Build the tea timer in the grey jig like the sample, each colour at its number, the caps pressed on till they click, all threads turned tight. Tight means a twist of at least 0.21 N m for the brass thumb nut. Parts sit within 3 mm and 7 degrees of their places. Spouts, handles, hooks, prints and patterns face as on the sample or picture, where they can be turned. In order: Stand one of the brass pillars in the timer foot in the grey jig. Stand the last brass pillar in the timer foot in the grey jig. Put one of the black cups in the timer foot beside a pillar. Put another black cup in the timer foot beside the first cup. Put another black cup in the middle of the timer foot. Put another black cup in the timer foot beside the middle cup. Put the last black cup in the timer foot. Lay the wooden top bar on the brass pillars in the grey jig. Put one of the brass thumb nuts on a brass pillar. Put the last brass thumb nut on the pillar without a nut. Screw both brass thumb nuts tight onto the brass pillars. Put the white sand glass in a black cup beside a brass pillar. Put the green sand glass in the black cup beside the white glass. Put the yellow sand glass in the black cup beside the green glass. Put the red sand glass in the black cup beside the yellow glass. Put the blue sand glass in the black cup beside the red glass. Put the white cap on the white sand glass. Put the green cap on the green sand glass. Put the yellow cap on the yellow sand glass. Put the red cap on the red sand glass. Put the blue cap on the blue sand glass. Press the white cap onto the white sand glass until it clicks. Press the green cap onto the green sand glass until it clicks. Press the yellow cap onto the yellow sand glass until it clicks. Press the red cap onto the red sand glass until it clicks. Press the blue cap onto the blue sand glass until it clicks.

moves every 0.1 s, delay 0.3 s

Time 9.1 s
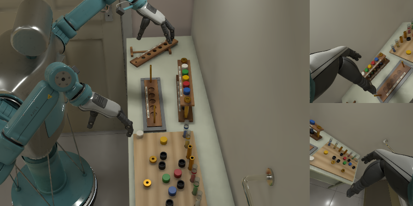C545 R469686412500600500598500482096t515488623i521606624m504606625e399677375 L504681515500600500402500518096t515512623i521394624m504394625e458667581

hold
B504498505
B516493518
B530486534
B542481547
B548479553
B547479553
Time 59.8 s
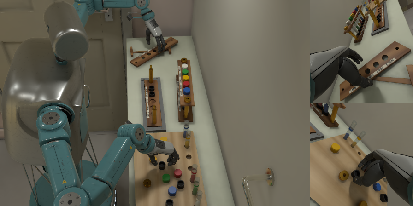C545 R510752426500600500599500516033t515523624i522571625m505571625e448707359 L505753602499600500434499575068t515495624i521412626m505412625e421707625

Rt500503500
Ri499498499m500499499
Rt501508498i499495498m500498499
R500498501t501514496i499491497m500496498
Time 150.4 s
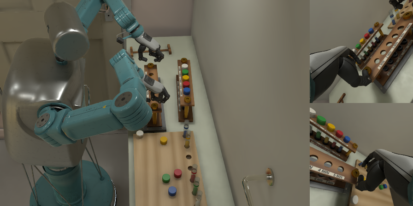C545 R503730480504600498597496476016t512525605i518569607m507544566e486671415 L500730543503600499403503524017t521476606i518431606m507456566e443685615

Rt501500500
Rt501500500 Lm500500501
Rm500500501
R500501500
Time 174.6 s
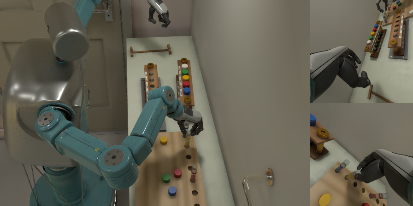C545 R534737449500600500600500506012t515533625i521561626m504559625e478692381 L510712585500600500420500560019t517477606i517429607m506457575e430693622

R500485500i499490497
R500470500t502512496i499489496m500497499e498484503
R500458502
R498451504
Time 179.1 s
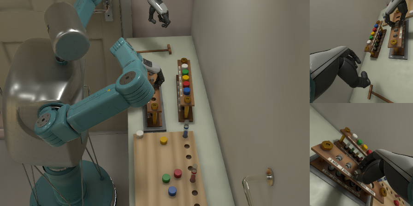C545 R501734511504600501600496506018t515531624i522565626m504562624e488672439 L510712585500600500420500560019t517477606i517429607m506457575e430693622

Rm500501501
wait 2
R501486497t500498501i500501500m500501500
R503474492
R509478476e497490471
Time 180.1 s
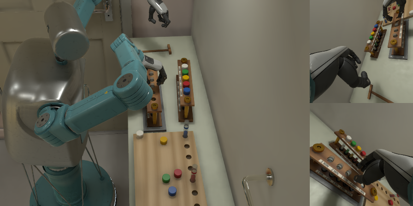C545 R503726505504600501600496506025t515527625i521567626m504566625e487669433 L510712585500600500420500560019t517477606i517429607m506457575e430693622

R518500451
R518500450499500501500e487511451
R518501451e483510453
R518500451
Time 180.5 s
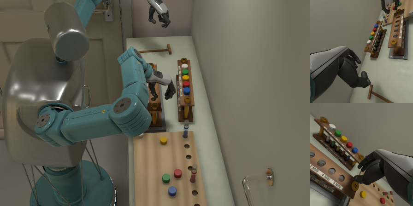C545 R511726483503600501600497506025t514527625i521567626m504566625e485672410 L510712585500600500420500560019t517477606i517429607m506457575e430693622

R518500451500500501500
R518501451
R518502451
R518502451
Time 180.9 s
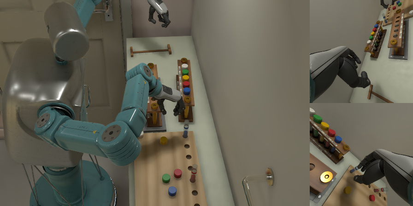C545 R518726462502600501600498506025t514527625i521567626m504566625e478677390 L510712585500600500420500560019t517477606i517429607m506457575e430693622

R518501451499500500500e476514473
R518501451e477513477
R519501451e478512480
R518502451500500501500
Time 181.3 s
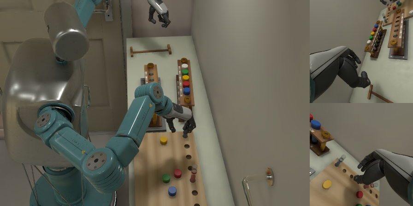C545 R526727441501600501600499506025t514527625i521567626m504566625e469686375 L510712585500600500420500560019t517477606i517429607m506457575e430693622

R517503453
R513508464
R508513478
R504510490
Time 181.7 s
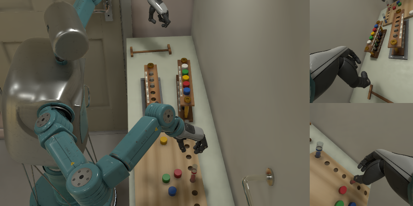C545 R533727420500600501600500506025t514527625i521567626m504566625e460691366 L510712585500600500420500560019t517477606i517429607m506457575e430692622

hold
hold
hold
hold
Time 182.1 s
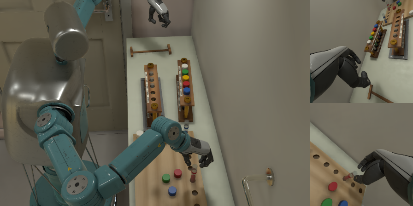C545 R536731412500600501600500506025t514527625i521567626m504566625e456695363 L510712585500600500420500560019t517477606i517429607m506457575e430692622

R500505501499500500500
R500510501t501505500i500497500m500497500
R500513501t501507500i500494500m500495500
R500512500m500495500
R500507500t500506500i500494500m500495500
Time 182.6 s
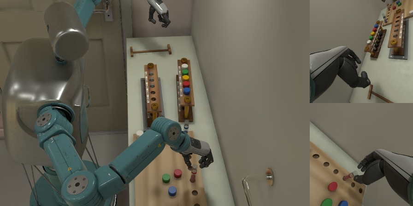C545 R536733412500600500600500506025t515527625i521567626m504566625e456695363 L510712585500600500420500560019t517477606i517429607m506457575e430692622

Rt500503499i500498499m500499499
Rt500507497i500495498m500499499
Rt501511496i500493497m501498499
hold
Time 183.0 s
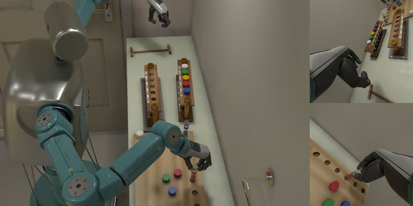C545 R536736412500600500600500506013t515533625i521561626m504560625e456696363 L510712585500600500420500560019t517477606i517429607m506457575e430692622

R500498500t502510497i499492498
R500485500m500498499
R500471502
R495465513e506482508
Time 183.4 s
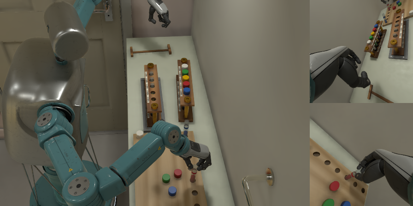C545 R536737412500600500600500506011t515535624i522561625m505560625e456696363 L510712585500600500420500560019t517477606i517429607m506457575e430692622

R490466526e509480510
R486470537e513479514
R483474542
R482476544t502510497
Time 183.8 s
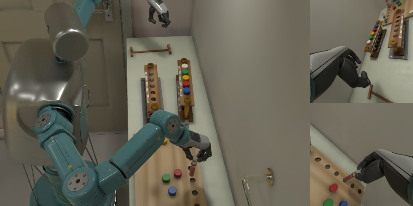C545 R535725416500600500600500506010t515535624i521561626m504560625e457693365 L510712585500600500420500560019t517477606i517429607m506457575e430693622

R483477544t503512497i499490497m500497499
R483479545t503513496i499489496
R482481545t503514496e515476527
R482483546t502514495e513474530
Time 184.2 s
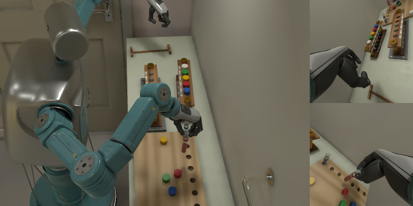C545 R528714433500600500600500506010t515535624i521561626m504560625e463684371 L510712585500600500420500560019t517477606i517429607m506457575e430692622

R482486547e513475533
R482489547
R481492548
R481496548
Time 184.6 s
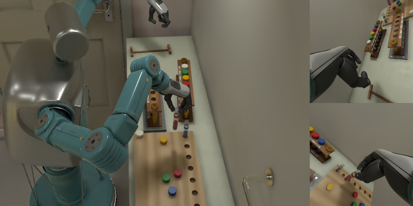C545 R521706453500600499600500506010t515535624i521561625m504559624e470674382 L510712585500600500420500560019t517477606i517429607m506457575e431693622

R481499549500500500500e509482542
R481502549e507483544
R481504549e506487544
R481504548e504489546
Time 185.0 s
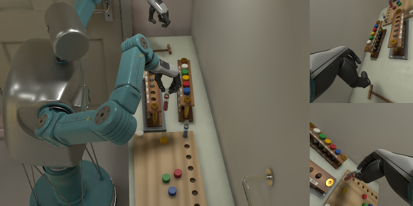C545 R513703473500600499600500506010t515535624i521561625m504559625e475665398 L510712585500600500420500560019t517477606i517429607m506457575e431693622

R482505546e502492544
R487510534
R492515519
R497512507
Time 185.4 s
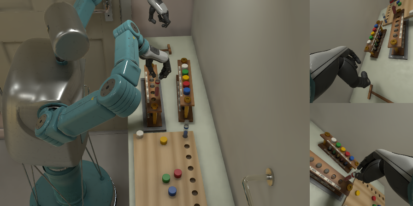C545 R505705494500600499600500506010t515535624i521561625m504559625e478659417 L510712585500600500420500560019t517477606i517429607m506457575e431693622

R499505502t502508497i500492497m500498499
hold
hold
hold
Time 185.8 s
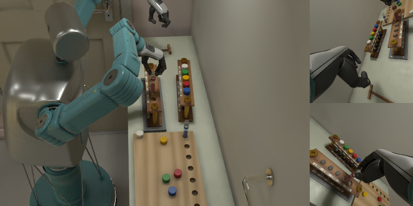C545 R502709502500600500600500506010t515535624i521561625m504559625e479659427 L510712585500600500420500560019t517477606i517429607m506457575e431693622

R499505500501500498500
R498510501501500496500
R499519501
R500526500
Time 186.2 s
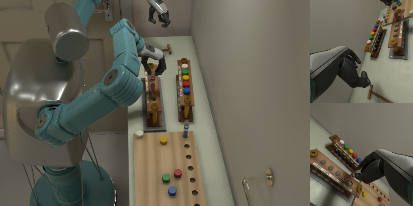C545 R502710502500600500600500506010t515534624i521561625m504559624e479659427 L510712585500600500420500560019t517477606i517429607m506457575e430693622

R500533499e507509503
R500536499
R500532500
R500524500
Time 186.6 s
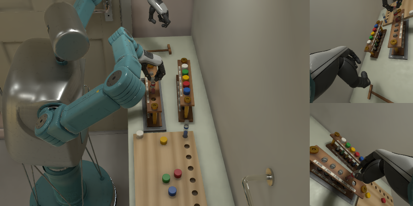C545 R502719502504600500600496506010t515534624i521561625m504559624e481661427 L510712585500600500420500560019t517477606i517429607m506457575e430693622

R500518500
R500514500t501507498i500495498m500499499
R500508500t500502500i500498500m500499500
Rt500499500i500501500m500501500
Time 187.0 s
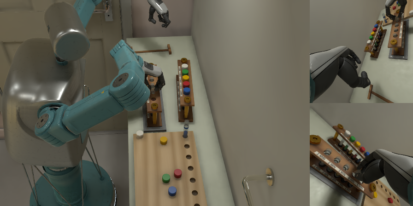C545 R502731502504600500600496506010t515534624i521561625m504559624e484666429 L510712585500600500420500560019t517477606i517429607m506457575e431693622

Rt500499500i500501500m500501500
R500500500t500498500i500502500m500502500
Rt500498500i500502500m500503500
Rt500497500i500503500m500503500
Ri500502500m500503500
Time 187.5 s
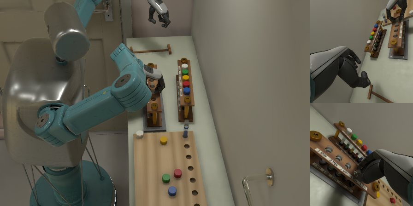C545 R502734502504600500600496506013t515533624i521562625m504560624e485667430 L510712585500600500420500560019t517477606i517429607m506457575e431693622

Rt500498500m500503501
Rt500498500
Rm500502501
hold
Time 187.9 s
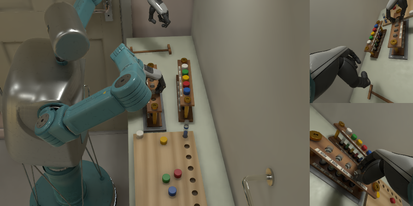C545 R502734502504600500600496506019t515530624i522565625m504563624e485667430 L510712585500600500420500560019t517477606i517429607m506457575e431693622

hold
R502486498t500498500i500502500m500501500
R506474493
R517478479m500501500e494493473
R528491466500500501500
R533499459
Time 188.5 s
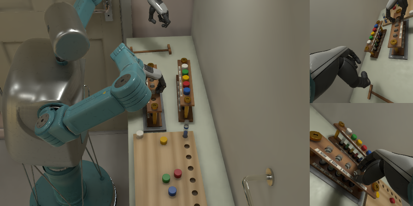C545 R502732502504600500600496506022t515528624i522565625m504566625e485667429 L510712585500600500420500560019t517477606i517429607m506457575e431693622

R535501457500501501500
R534502458500501501500
R534502458500500501500e494514462
R534503458e492512467
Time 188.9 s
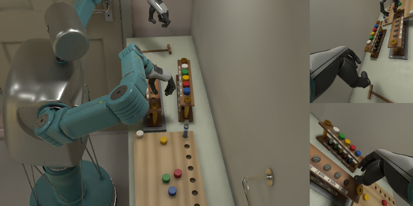C545 R512726489503600501600497506025t515527624i522567625m504567625e484667415 L510712585500600500420500560019t517477606i517429607m506457575e430693622

R532504460499500501500
R525509470
R516513481
R507511492500500500500
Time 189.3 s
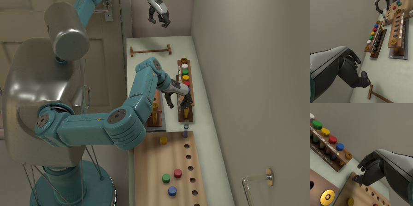C545 R526727471501600501600499506025t515527624i522567625m504567625e481673398 L510712585500600500420500560019t517477606i517429607m506457575e430693622

hold
R500500500
hold
hold
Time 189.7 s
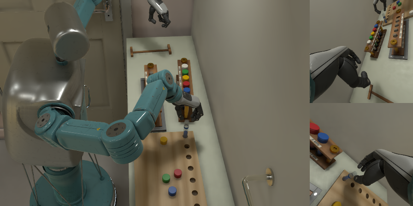C545 R534731462500600500600500506025t515527624i522567625m504567625e480678392 L510712585500600500420500560019t517477606i517429607m506457575e430693622

R499505501
R499510501t500502500i500497500m500497500
R499513501t500508500i500495500m500495500
R500511500t500509500m500495500
R500507500t500504500i500495500m500494500
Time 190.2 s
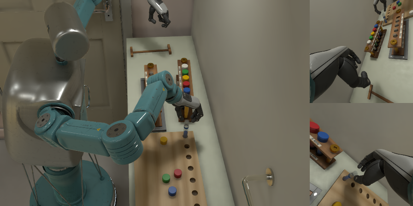C545 R534733462500600500600500506025t515527624i522567625m504567625e480678392 L510712585500600500420500560019t517477606i517429607m506457575e430693622

Rt500503500i500495500m500495500
Ri499498499m500499499
Rt501508497i499496498m500499498
Rt502513495i499493497m500498498
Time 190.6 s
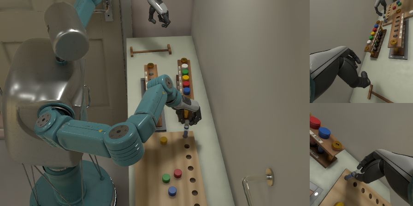C545 R533736462500600500600500506013t515533624i522562626m504560626e481680392 L510712585500600500420500560019t517477606i517429607m506457575e431693622

R500498500
R500486500i500491497m501497499
R500472500t501511497e494486502
R497461503e492480504
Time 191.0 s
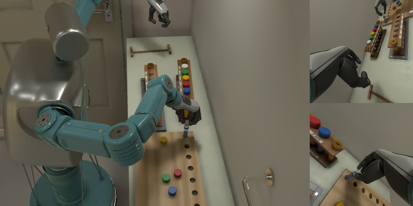C545 R533737462500600500600500506010t515535623i521562625m504559624e481681392 L510712585500600500420500560019t517477606i517429607m506457575e431693622

R493455507t501508498i499493498
R485458515m500498499
R477465522
R471473528
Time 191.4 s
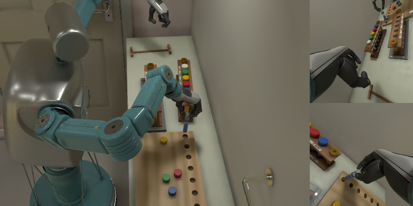C545 R533724463500600500600500506010t515535623i522561625m505559624e479676393 L510712585500600500420500560019t517477606i517429607m506457575e431693622

R468479531e496478523
R466484533e495478526
R465488533
R465492534
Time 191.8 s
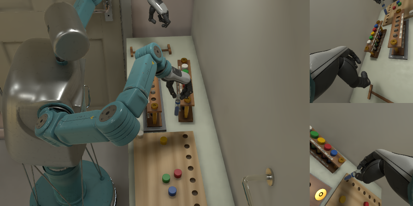C545 R523710473500600500600500506010t515535624i521561625m504559624e478667399 L510712585500600500420500560019t517477606i517429607m506457575e431693622

R467496532
R475505524t502510497i499492497m500497499
R486513513t502511497i499491497
R495511505t502509497i499492497
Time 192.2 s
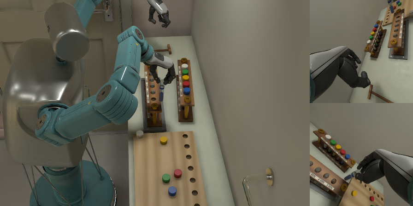C545 R508706487500600500600500506010t515535624i521561625m504559624e476659410 L510712585500600500420500560019t517477606i517429607m506457575e431693622

R499505501t501508497i500493498m500498499
hold
R500500500t501508498
hold
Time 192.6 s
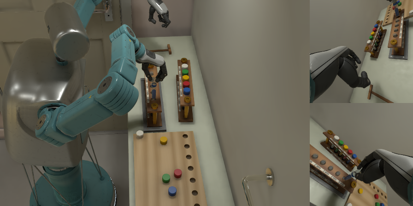C545 R503709492500600500600500506010t515535624i521561625m504559624e476657417 L510712585500600500420500560019t517477606i517429607m506457575e431693622

R500503500500500499500
R498507501500500498500
R498514501501500497500
R499522500e503503502
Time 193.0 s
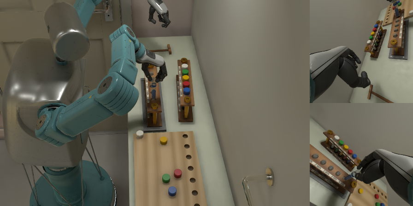C545 R503709492500600500600500506010t515534624i522561625m504559624e476658417 L510712585500600500420500560019t517477606i517429607m506457575e431693622

R500529499
R500536499
R500536499
R500529500
